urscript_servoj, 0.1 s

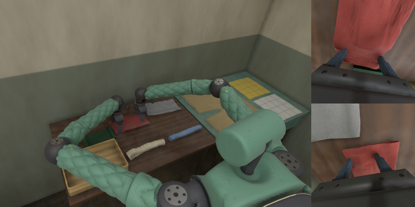R joints 97 8 -114 71 -77 69 -39, 899 105 15, 2 0 -100, -99 -15 -2, 66. L joints 85 46 -95 92 85 -82 -35, 851 282 15, 1 1 -100, -99 -15 -1, 92. Torso joints 592. Camera -224 486 1073, 72 -32 -62, -35 -93 7
servoj([1.6887, 0.1441, -1.9903, 1.2422, -1.3454, 1.2121, -0.6777]) # right
rq_move(101) # right
servoj([1.4861, 0.8073, -1.6507, 1.6064, 1.4828, -1.4276, -0.6157]) # left
rq_move(41) # left
set_torso([0.592])

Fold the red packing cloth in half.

servoj([1.6885, 0.1441, -1.9912, 1.2428, -1.3477, 1.2096, -0.6768]) # right
servoj([1.4832, 0.8069, -1.6494, 1.5982, 1.4834, -1.4265, -0.5975]) # left
rq_move(21) # left
